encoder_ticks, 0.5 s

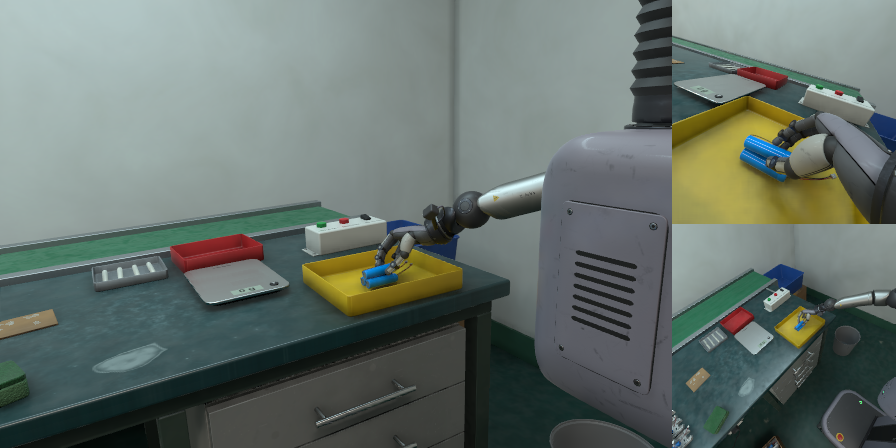R joints 92 54 70 84 117 16 -160, 624 -131 39, 9 63 -77, 99 3 14, 14, tips 12 25 105, 20 51 105, 5 53 106, -9 37 47. Torso joints 627. Camera -133 370 343, 86 -45 -23, -47 -88 -5
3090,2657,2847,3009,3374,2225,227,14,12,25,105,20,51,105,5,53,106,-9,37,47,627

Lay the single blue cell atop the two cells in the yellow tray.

3090,2657,2847,3009,3374,2225,227,31,12,17,104,20,61,105,5,61,105,-9,36,51,627
